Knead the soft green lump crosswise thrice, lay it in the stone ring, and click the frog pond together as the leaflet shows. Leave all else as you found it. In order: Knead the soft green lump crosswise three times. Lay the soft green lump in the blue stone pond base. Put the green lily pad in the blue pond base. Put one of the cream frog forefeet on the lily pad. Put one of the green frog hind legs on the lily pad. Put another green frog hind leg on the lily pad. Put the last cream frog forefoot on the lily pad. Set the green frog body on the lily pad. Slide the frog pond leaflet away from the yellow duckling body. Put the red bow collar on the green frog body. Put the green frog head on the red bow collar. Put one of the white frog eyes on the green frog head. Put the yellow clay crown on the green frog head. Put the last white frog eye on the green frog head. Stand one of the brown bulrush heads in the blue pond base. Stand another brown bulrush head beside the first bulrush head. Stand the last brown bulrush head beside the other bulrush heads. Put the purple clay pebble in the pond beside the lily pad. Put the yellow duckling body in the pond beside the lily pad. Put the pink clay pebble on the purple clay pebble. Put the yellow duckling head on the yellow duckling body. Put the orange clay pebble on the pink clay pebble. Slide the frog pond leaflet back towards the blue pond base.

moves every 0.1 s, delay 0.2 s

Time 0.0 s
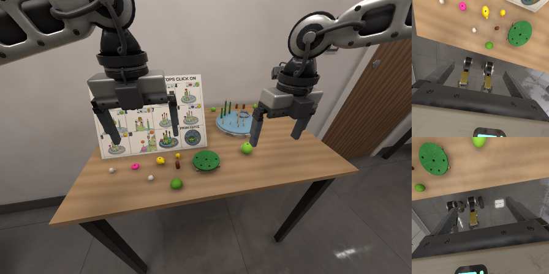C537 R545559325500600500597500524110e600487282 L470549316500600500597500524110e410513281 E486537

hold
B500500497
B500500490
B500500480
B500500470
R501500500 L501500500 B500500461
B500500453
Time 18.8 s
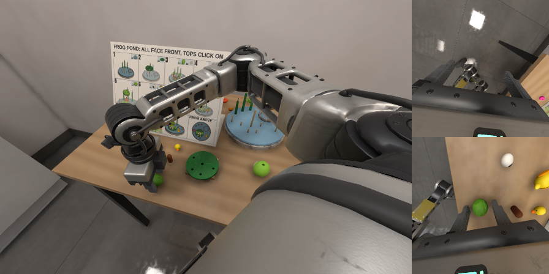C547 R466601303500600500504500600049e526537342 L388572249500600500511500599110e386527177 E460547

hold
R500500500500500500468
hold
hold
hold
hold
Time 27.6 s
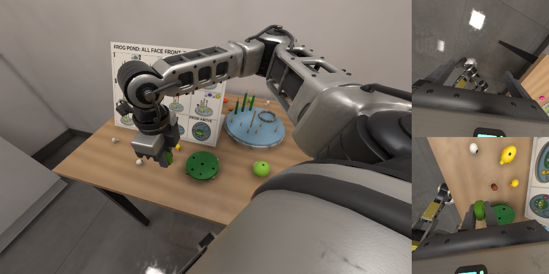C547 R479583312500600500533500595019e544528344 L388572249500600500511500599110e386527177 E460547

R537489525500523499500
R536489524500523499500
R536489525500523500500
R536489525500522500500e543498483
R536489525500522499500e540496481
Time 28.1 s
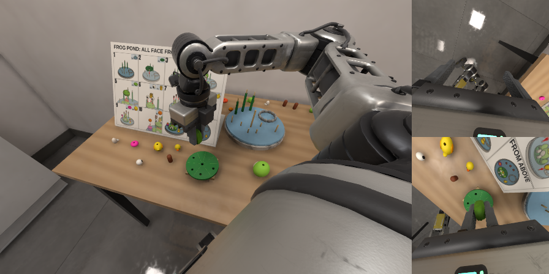C547 R499577325499600500570501572019e570528339 L388572249500600500511500599110e386527177 E460547

R536489525500523499500e536499480
R536489525500523499500
R536489525501523500500
R537490525501522500500
R537490525500522499500
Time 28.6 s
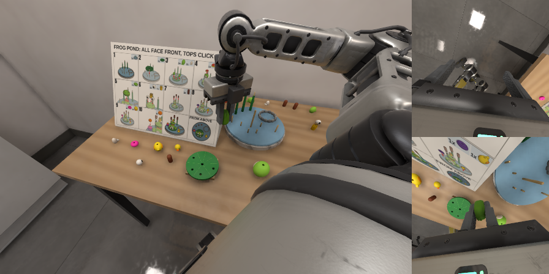C547 R519571339499600500593501536019e590528328 L388572249500600500511500599110e386527177 E460547

R536491525500523499500
R536495525500523500500
R537500525500523500500
R537504525500523500500
R536506525501523499500
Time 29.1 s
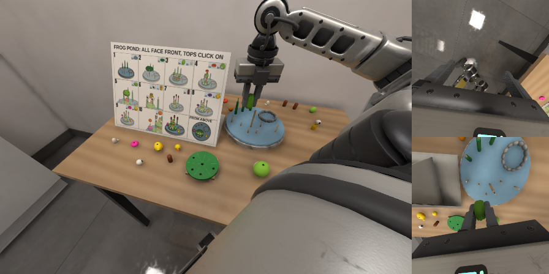C547 R539568353499600500600501493019e600531318 L388572249500600500511500599110e386527177 E460547

R536507525501523499500
R535508525500522500500
R531510521500519500500
R525511516501515500500
R516511511501510500500
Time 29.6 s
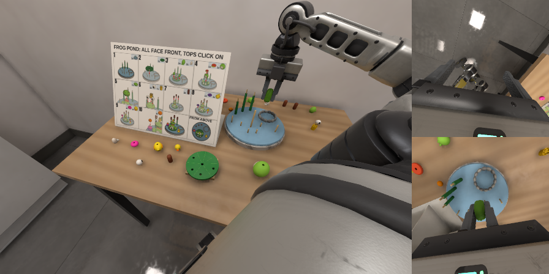C547 R559572366500600500588500453019e604531312 L388572249500600500511500599110e386527177 E460547

R510511507500506499500e501503498
R504507504500503499500e500504500 Le500497500
R501502501
hold
L500501500
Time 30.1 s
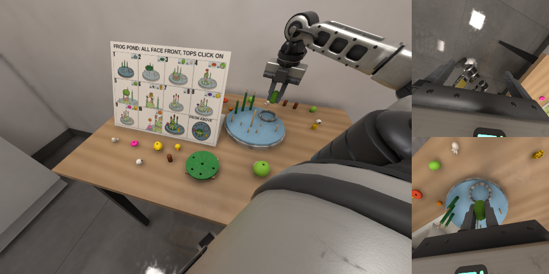C547 R564576369500600501582500443019e605532311 L388572249500600500510500599110e386526177 E460547

R500501500
R500505500
R500511500
R500517501
R501520501
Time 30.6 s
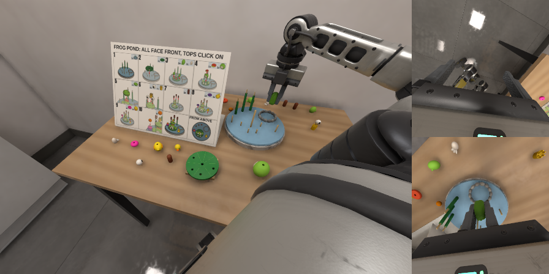C547 R564578369500600501583500444019e605532311 L388572249500600500511500599110e386526177 E460547

R501522501
R501524501
R501521501
R500517500501500500500
R500512500
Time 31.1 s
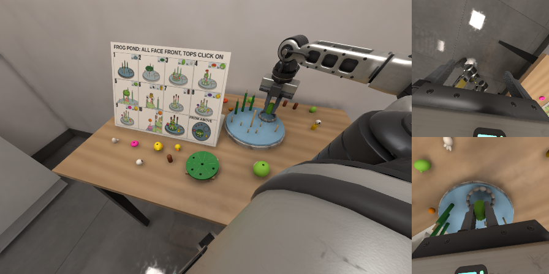C547 R564590370500600500583500444019e605532311 L388572249500600500511500599110e386526177 E460547

R500508500
R500504500
hold
hold
R500501500500500500508
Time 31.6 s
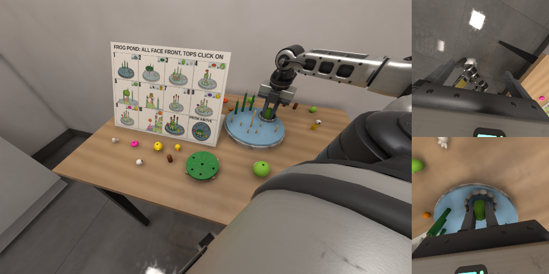C547 R564594370500600501583500444019e605532311 L388572249500600500511500599110e386526177 E460547

hold
hold
hold
R500494500
R500484500
R500472500
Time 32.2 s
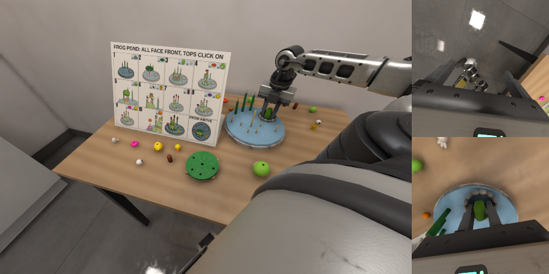C547 R564594370500600501583500444027e605532311 L388572249500600500511500599110e386526177 E460547

R500461500
R495454496
R486452489499499500500
R476457480499497500540
R466467472500495500540
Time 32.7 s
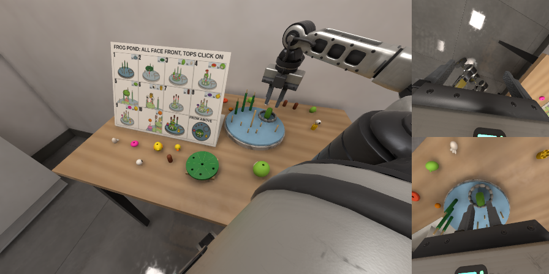C547 R562575369500600501583501444027e605531311 L388572249500600500511500599110e386526177 E460547

R459475466500494500540
R457479464499495500540
R456486463499495500525
R455495463499494500500
R456509463499494500500
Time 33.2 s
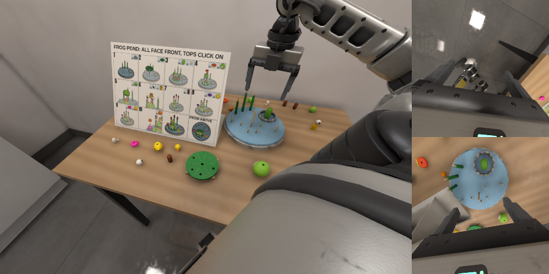C547 R543559352500600501587501451110e600530318 L388572249500600500511500599110e386526177 E460547

R458523465499495501500
R460532467499495501500e481496517 Le501500500
R461535467499495501500e476496519
R461535467499495501500e471498522
R461536467498495501500
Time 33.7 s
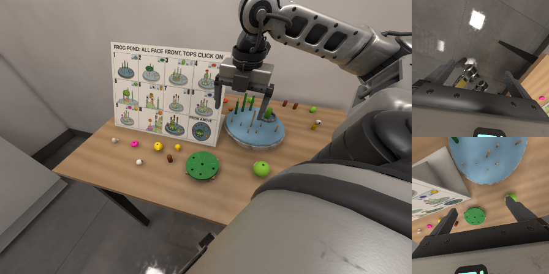C547 R520568333500600501592500460110e589528329 L388572249500600500511500599110e386526177 E460547

R464533470499496501500
R471529475499497501500
R478524481499497501500
R485519487
R491512492
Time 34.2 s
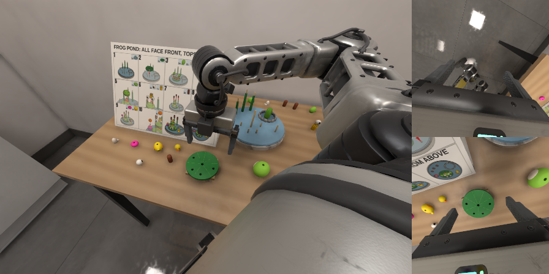C547 R502585318500600500595500467110e570530339 L388572249500600500511500599110e386526177 E460547

hold
hold
hold
R501507500500499500500
R501514500501498499500
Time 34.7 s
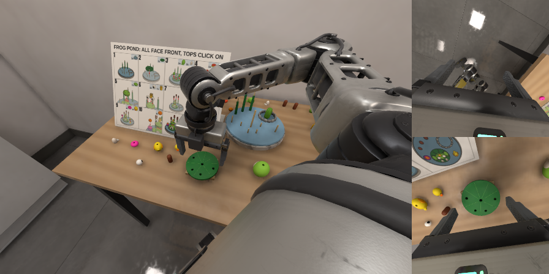C547 R499589315500600500595500468110e567532341 L388572249500600500511500599110e386526177 E460547

R501518500
R500519500500500500500
R500515500
R500510500
R500505500
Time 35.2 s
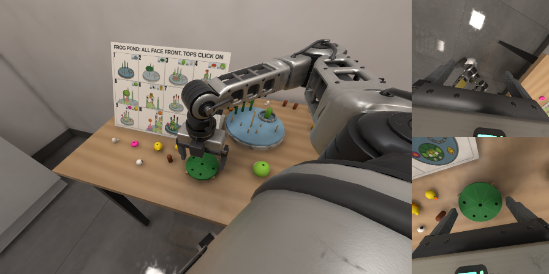C547 R499597315500600500595500470110e566535341 L388572249500600500511500599110e386526177 E460547

hold
hold
R500500500500500500481
hold
hold
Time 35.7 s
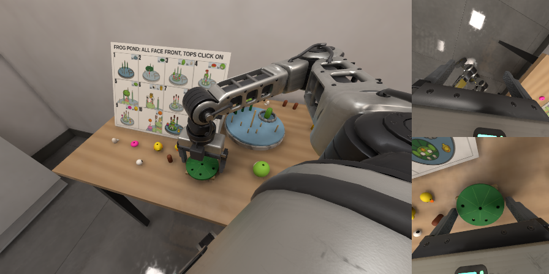C547 R499599315500600500595500470108e566536341 L388572249500600500511500599110e386526177 E460547

hold
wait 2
R500489500
R502478501500499500500e505487500
R508469507500497500500
R515464514500495500500
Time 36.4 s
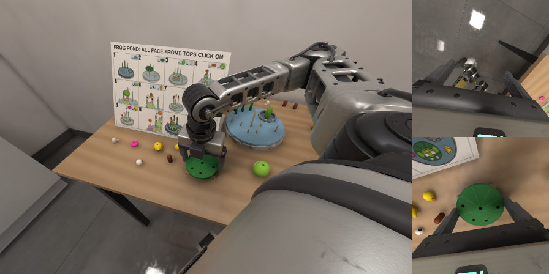C547 R499594315500600500596500470101e567533340 L388572249500600500511500599110e386526177 E460547

R525463521500493500500
R532465528500490499500
R535467531500489499500
R536468532500489499500
R538474534500488500500
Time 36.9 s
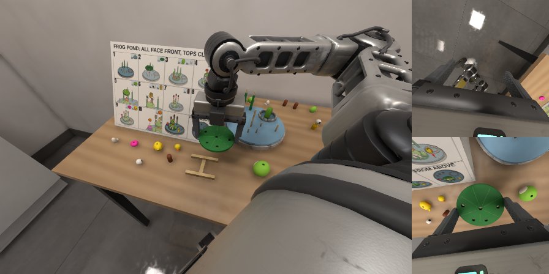C547 R513574328500600500599500485101e585528331 L388572249500600500511500599110e386526177 E460547

R540482536500488500500
R541493537500488499500
R541503537501487499500
R536511532501489499500
R528514525501491499500
